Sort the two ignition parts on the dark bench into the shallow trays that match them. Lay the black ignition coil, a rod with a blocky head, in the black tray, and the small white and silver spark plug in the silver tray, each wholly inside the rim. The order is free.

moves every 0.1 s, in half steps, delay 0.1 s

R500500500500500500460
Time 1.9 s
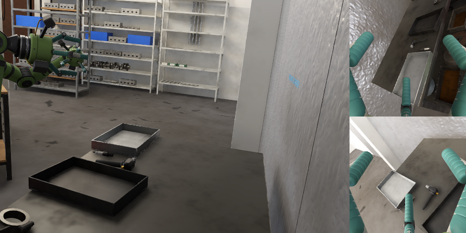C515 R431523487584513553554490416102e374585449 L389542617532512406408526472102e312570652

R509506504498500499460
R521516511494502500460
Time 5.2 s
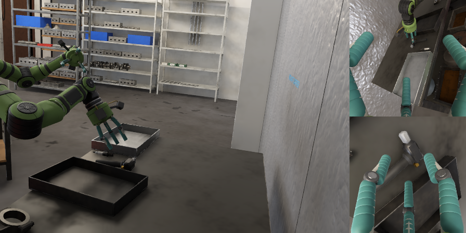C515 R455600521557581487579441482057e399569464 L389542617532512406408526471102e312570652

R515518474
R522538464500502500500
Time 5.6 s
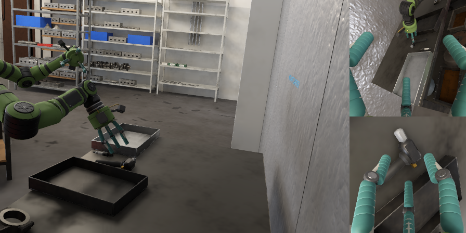C515 R458603517557581487579441482057e398568461 L389542617532512406408526471102e312570652

R515560485
R511548494
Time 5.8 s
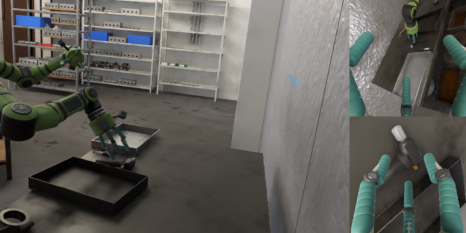C515 R459608515557581487579441481057e397569460 L389542617532512406408526471102e312570652

R508536497
R504522500
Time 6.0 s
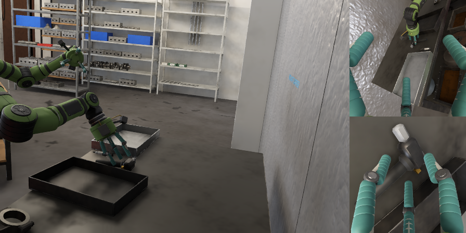C515 R460612514557581487579441482057e396570459 L389542617532512406408526471102e312570652

hold
hold
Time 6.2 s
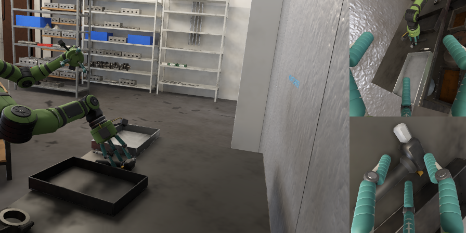C515 R461614514557581487579441482057e396571460 L389542617532512406408526471102e313570652

hold
R500500500500500500460
R500500500502502501460
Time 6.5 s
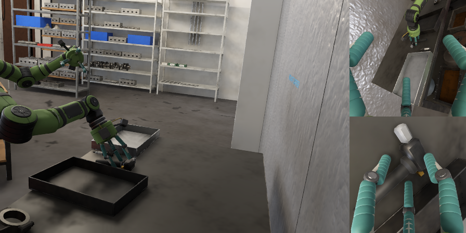C515 R461615514557581487579441482057e396571460 L389542617532512406408526471102e312570652

R500500500502502501460
R500502500502502501460
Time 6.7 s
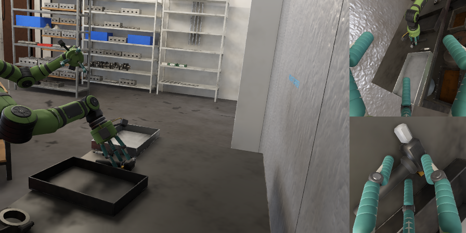C515 R461614514557581487579441481040e396571460 L389542617532512406408526471102e312570652

hold
R500500500
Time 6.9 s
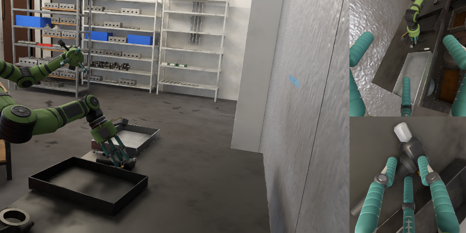C515 R461614514557581487578441480037e396571460 L389542617532512406408526471102e312570652

R500484500499500502500
R500462500
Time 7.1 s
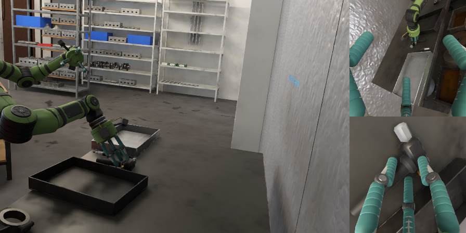C515 R461614514557581487578441480037e396571460 L389542617532512406408526471102e312570652

R501432498498498499500
R498412495
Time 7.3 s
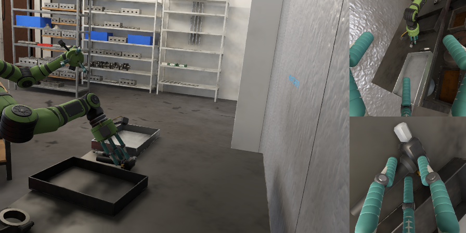C515 R461611514557581486579442481037e396570460 L389542617532512406408526471102e312570652

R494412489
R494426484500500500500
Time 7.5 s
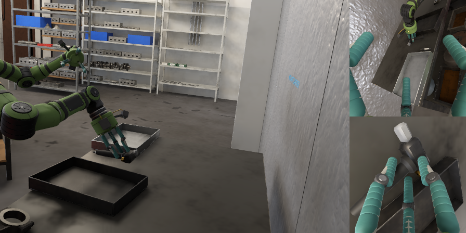C515 R461604514557581486579441482037e397568459 L389542617532512406408526471102e313570652

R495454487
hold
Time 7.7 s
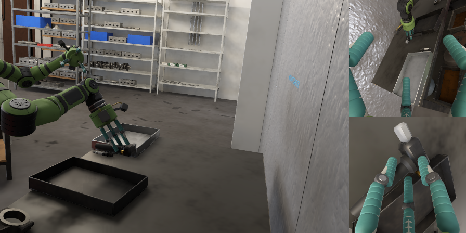C515 R460598512557581487579441482037e398565458 L389542617532512406408526471102e313570652

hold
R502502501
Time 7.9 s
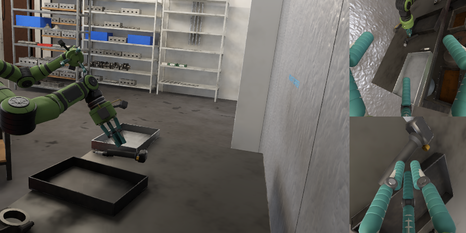C515 R460596512557581487579441482002e398564458 L389542617532512406408526471102e313570652

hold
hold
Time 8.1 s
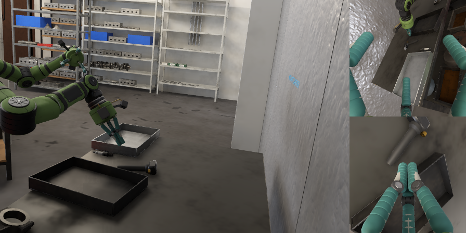C515 R460596512557581487579441482002e398564457 L389542617532512406408526471102e313570652

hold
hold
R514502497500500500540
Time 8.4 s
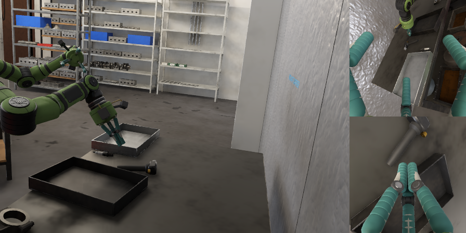C515 R460597512557581486579441482002e398564458 L389542617532512406408526471102e313570652

R532506496500498500540
R556514495500494500540
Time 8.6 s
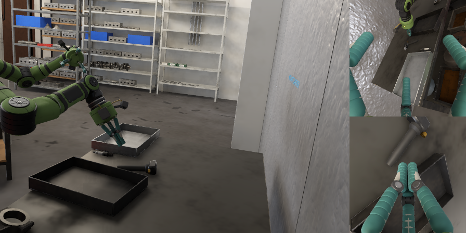C515 R461597512557581486579441482008e398564458 L389542617532512406408526471102e313570652

R572522493500490500540
R586532492500486500517
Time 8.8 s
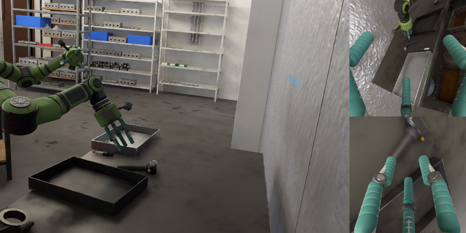C515 R466598511557581487579442483052e398564459 L389542617532512406408526471102e312570652

R588542491501484498500
R572552493501484498500
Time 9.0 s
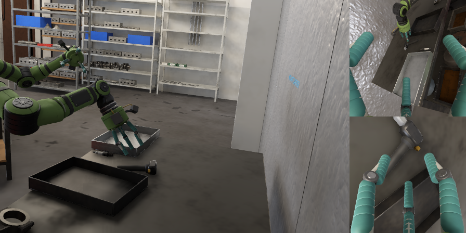C515 R473600511557581489580442486058e399565460 L389542617532512406408526471102e312570652

R552558494
R529554497
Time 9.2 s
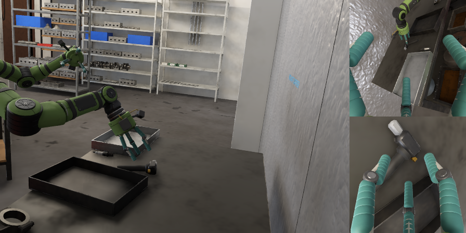C515 R479605510558581492580442489058e400566462 L389542617532512406408526471102e312570652

R518550499
R509540499
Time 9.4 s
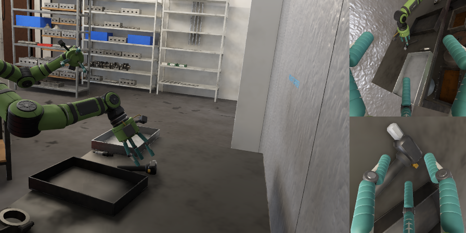C515 R481609510558581493580441490058e400567463 L389542617532512406408526471102e312570652

R507532499500498500500
R504518500
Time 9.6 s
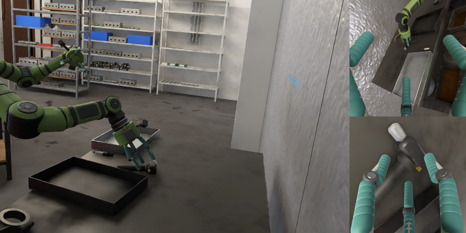C515 R482613510558581493580441490058e400568464 L389542617532512406408526471102e312570652

hold
R500502500
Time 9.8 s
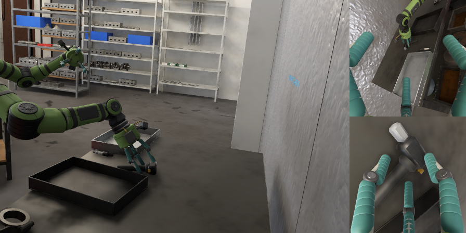C515 R483614510558581493580441491058e399569464 L389542617532512406408526471102e312570652

hold
hold
R500500500500502500460
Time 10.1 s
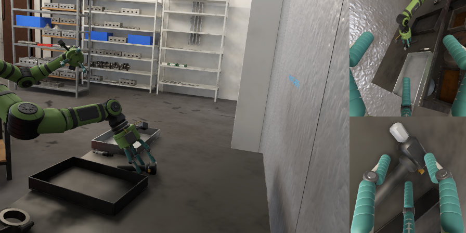C515 R482615510558581494580441491058e399569464 L389542617532512406408526471102e312570652

R500500500500502500460
R500500500500502500460
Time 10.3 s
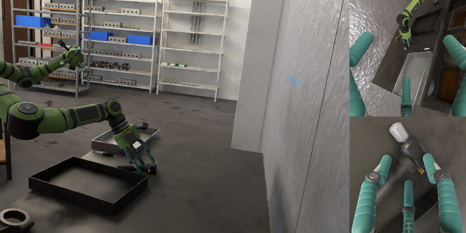C515 R482615510558581493580441491045e399569464 L389542617532512406408526471102e312570652

R498504499500500500462
hold
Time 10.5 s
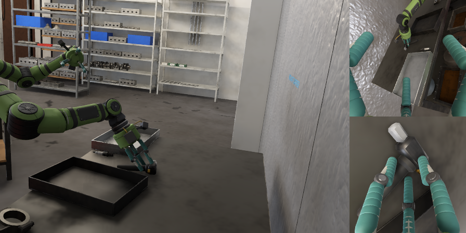C515 R483614510559581493580441490037e399569464 L389542617532512406408526471102e313570652

R500500500
R500484500
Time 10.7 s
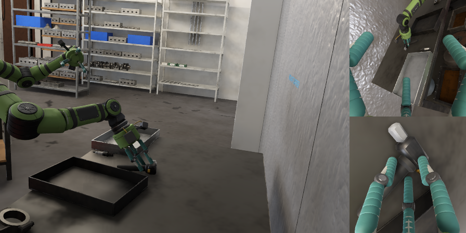C515 R483614510559580493580440490037e399569464 L389542617532512406408526471102e312570652

R500462500
R499432497
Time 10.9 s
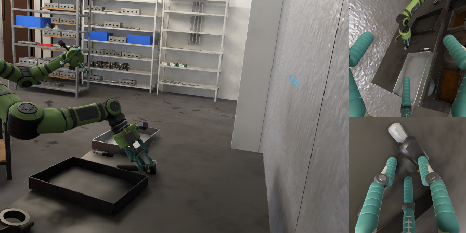C515 R482614510558581493580441491037e399569464 L389542617532512406408526471102e312570652

R495410496
R490410494
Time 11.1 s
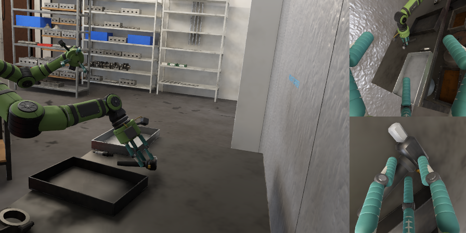C515 R483608509559581493580441490037e400568464 L389542617532512406408526471102e313570652

R487426490
R490454492
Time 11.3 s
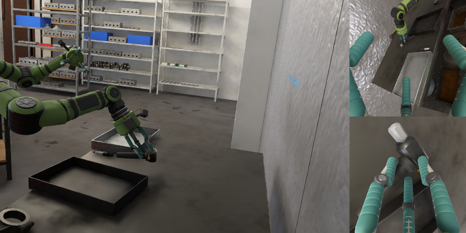C515 R482601509559581493580441490037e400565462 L389542617532512406408526471102e313570652

hold
hold
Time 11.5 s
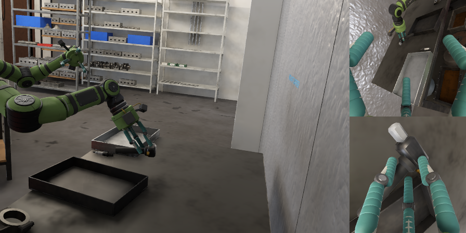C515 R481597508559581493580441490037e400563461 L389542617532512406408526471102e313570652

R500498500
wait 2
R489492485
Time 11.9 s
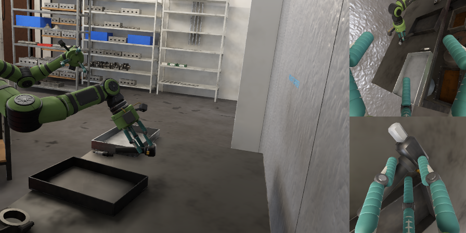C515 R481597508559581493580441490037e400563461 L389542617532512406408526471102e313570652

R476486468500502500500
R457476441500504500500
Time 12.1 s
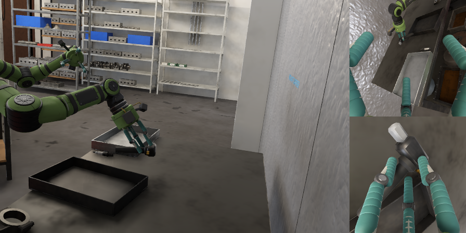C515 R481596508559581493580441490037e400562461 L389542617532512406408526471102e313570652

R443470420499506502500
R429466401499508502500
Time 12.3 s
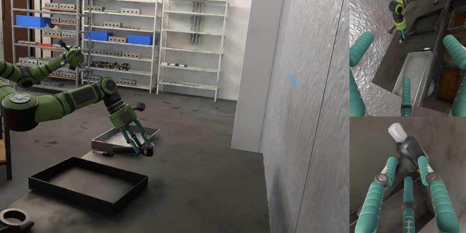C515 R478595504559581493580441490037e398560456 L389542617532512406408526471102e313570652

R420470391498512504500
R416480385500516504500
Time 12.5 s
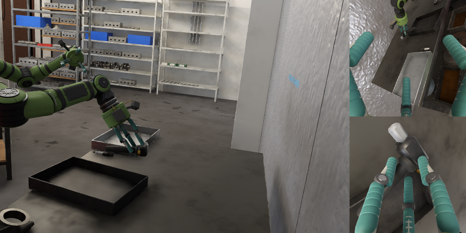C515 R473592496558581492580441488037e394555449 L389542617532512406408526471102e313570652

R414496384500518504500
R420524391500516504500
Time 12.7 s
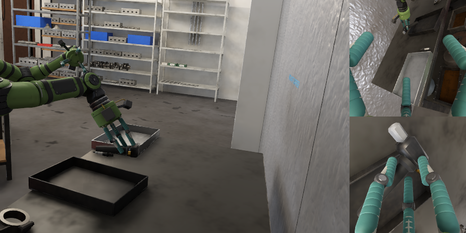C515 R466590487557581489580442486037e387546440 L389542617532512406408526472102e313570652

R429552405501514503500
R446578427501510503500
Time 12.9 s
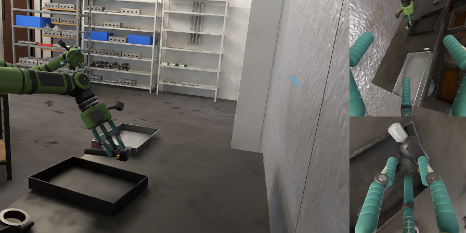C515 R459591478556582487579442481037e380532435 L389542617532512406408526472102e313570652

R461590447
R476588468
